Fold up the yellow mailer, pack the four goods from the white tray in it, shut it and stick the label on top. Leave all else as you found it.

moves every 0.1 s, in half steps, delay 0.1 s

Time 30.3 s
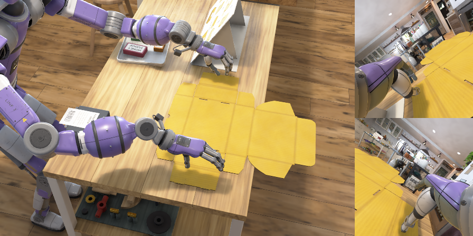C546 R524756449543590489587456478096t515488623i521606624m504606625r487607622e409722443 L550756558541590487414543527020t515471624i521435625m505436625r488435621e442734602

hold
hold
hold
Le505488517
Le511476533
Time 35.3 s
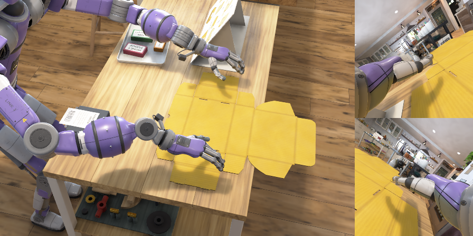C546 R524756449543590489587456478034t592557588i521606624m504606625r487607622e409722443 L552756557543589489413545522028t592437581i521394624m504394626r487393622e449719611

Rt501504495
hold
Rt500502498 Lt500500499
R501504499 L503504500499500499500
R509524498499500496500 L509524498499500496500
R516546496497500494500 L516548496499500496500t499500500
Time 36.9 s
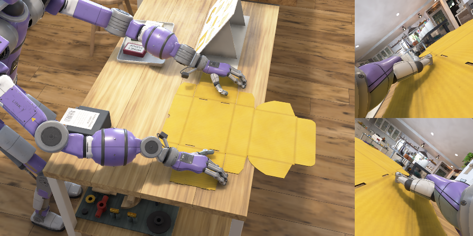C546 R529774448547587488584451478028t591564580i521606624m504607625r487607622e412729454 L556774556548587488416549522028t590436580i521394624m504393625r487393622e448727600

R500502503 L499502499m499502499
R497500511500500503500t499501500 L492500491500500503500m499503499
R495500521501500504500m500498501e499496493 L484500485501500504500i501500500m500504500
R489500521503500506500e496494490 L481500485503500506500i501501500
R485498516501500507500m500497501 L479498492501500507500m502502502
R477498507501500510500m500496501 L473498495501500510500m502502503e497490527
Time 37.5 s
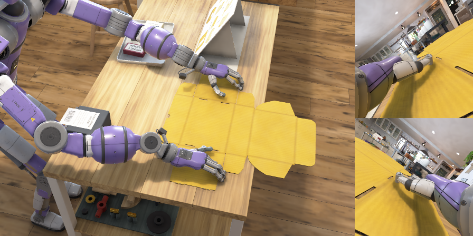C546 R527774452545589489586454478027t589564580i521606624m504607625r487607622e411729453 L553774554546588489415547522026t590436580i521395625m503395625r487393622e447728601

R467496503502500511500t500499499 L463498495504500513500i500497499m502501503
R456494497505500514500m500496500 L456496494504500516500i500493498m502501502
R451494493505498517500i500499501 L449494492505500517500m500503500
R445494493505498520500t499501500 L444492492505502520500m499503499
R441492494505500520500m501496500 L439492493506502522500i500502501m497501499
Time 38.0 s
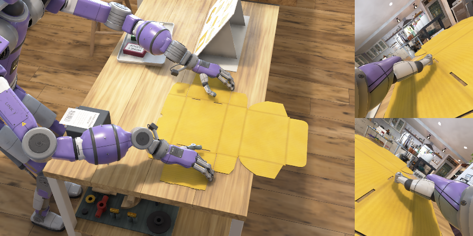C546 R516772452534593491591464477027t589564579i521606624m504606625r487607622e405728445 L542772552535593491410536523030t590436580i521390622m505392626r487393622e445726609

R438492494506500522500 L439492496506500522500i500504502m497502499
R436492496507500523500 L438490497505500523500i500505502m498503499
R441492500507500523500i500502499m499497501e477476466 L441490500505500523500i500508503m500505499
R445492505506500522500m498496502 L445492505506500522500i500509503m502507500e500480524
R449494503503500519500i501505498m498495503 L450494505506500519500m503506502
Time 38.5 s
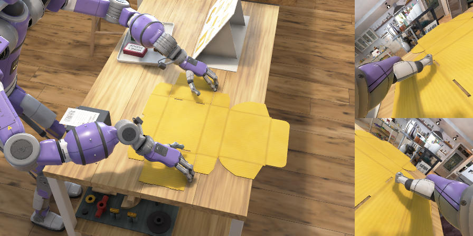C546 R499769452517598496595482476026t588565580i521604625m504607625r487607622e397723434 L525769552517598495405518524028t590436580i521393624m502394624r487393622e443724616

R452496503504500516500i501507498m498494503 L452496503504500516500i500508503m504505503
R459500502 L459500502502500511500i500506502m503503503
R467504503503502506500i499500500m500491501 L467504503i500504501m502501502
R482506501i499497501m502491500 L480506502i500498500m499500502
R494504500m504493500 L494506503i501491497m496501501
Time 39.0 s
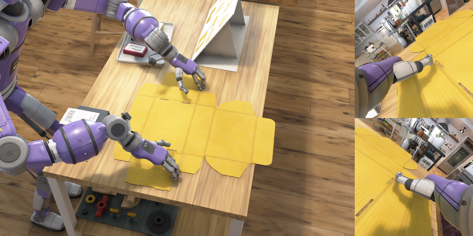C546 R488768453510599497596490475028t588565580i521609623m502607626r487607622e391721429 L514768553510600498404510524025t590436580i521401626m507393626r487393622e442721622

R507498502i500498501m504493500 L511498512i501488495m494504499
R514484506i500499501m504494500 L519486524i501489496m493503499
R508454509m502496500 L513456532i500499500m495501498
R493426507m499503500 L499426531i499506503m501500499
R477410502m497505500e494460478 L485408528i499506503m504500500
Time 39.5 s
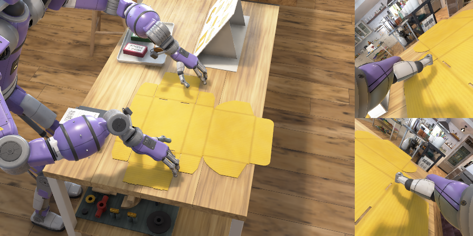C546 R489762454509600498596491475023t588565580i521605624m507600625r487607622e392720429 L516762558509600498403509525030t590436580i522389622m500394625r487393622e442719624

R472410499m497505500 L479410522
R480442496 L484444512
L494480503
R501500499
hold
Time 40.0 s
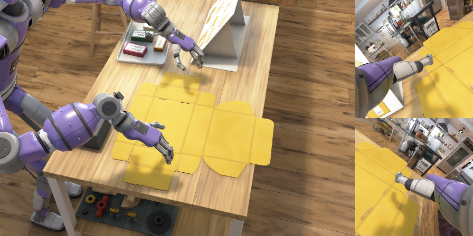C546 R484747454509600498596491475026t588565580i521605624m504606626r487607622e390713425 L512747562508600498403509524027t590436580i521394624m504394625r487393622e441712630

hold
hold
R548498494500486497500 L483500448501526501500e513496485
R595498489499472493500 L462498396503552503500
R611498485501458489500 L456498372504564504500
R598500486501450486500 L457498379504566504500
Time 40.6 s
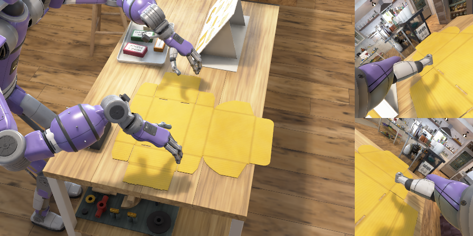C546 R494747453510599499598489484026t588565580i521605624m504606626r487607622e396713428 L508747552507600498409507541027t590436580i521394624m504394625r487393622e444712626

R577498487501444483500 L458498389503566506500
R559496490501446483500 L461498395503566506500
R533496492499468487500 L467498408504564504500
R513498496 L473498419504560504500
L482498451500540503500e516490458
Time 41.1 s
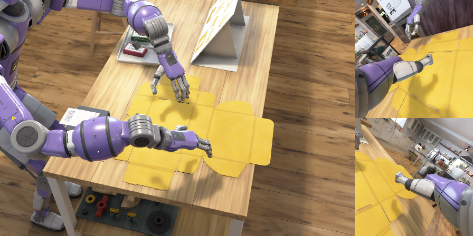C546 R512746450521598506594479526026t588565580i521605624m504606626r487607622e407711435 L498747523501600500448501586027t590436580i521394624m504394625r487393622e452713609

L492500483
hold
hold
hold
hold
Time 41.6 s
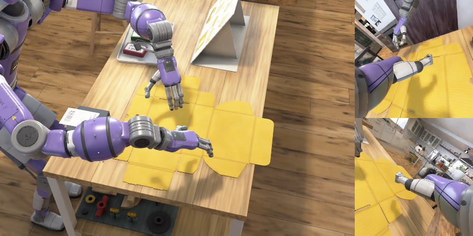C546 R513746450521597506594478527026t588565580i521605624m504606626r487607622e407711435 L495747516500600499464501593027t590436580i521394624m504394625r487393622e454711604

Lt500502502m500501500
Lt498517515i499500500m500515500r500509501
Lt482542533i496500500m500541488r500539496
Lt453558539i495500500m502554465r502563470
Lt433553527m503542453r503551450
Lt444535509m502519464r502524455
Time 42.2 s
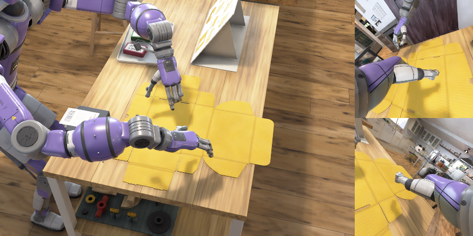C546 R513746450521597506594478527026t588565580i521605624m504606626r487607622e407711435 L495747516500600499464501593046t572477614i517394624m504438611r488437614e454711604

Lt470517499r501503475
Lt489507498m500501495
Lr500500496
hold
Rt500497502m500499500
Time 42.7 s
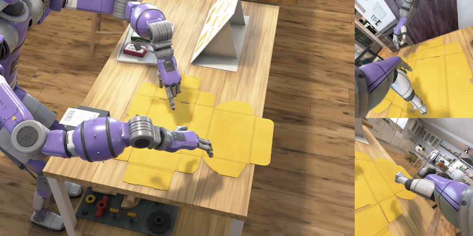C546 R513746450521597506594478527026t588565580i521605624m504606626r487607622e407711435 L495747516500600499464501593072t515512623i516394624m506457574r490460567e454711604

Rt499481516i499500500m500483499r500492501
Rt485459533i497500500m500456487r500462496
Rt456442539i495500500m502444463r502438471
Rt433445526m502461455r502448450
Rt444464509m502483469r503475455
